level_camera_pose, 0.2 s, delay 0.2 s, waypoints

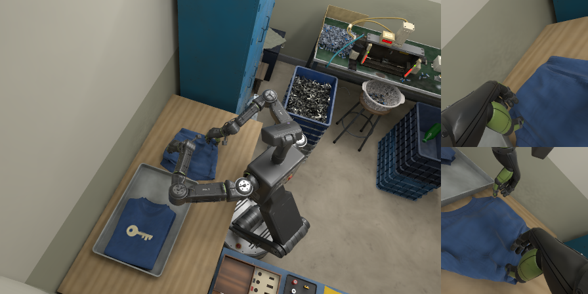R 94 1576 1025, 0 100 0, -96 0 29, 30, tips 15 25 124, 21 70 126, 4 70 126, -13 70 122, -28 72 109. L -118 1573 945, -1 100 0, 74 0 -67, 29, tips 15 -25 124, 21 -69 125, 4 -69 126, -13 -70 121, -27 -72 109. Base. Camera 2490, 8 84 53, 100 -9 0
R523894506500600500404500529030t500500500i500500500m500500500r500500500l500500500 L471893486499600500574500433029t500500500i500500500m500500500r500500500l500500500 B500500500

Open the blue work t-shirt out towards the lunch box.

R523897484500600500405500531030m500499500 L461896491499600500574501433029i500500499
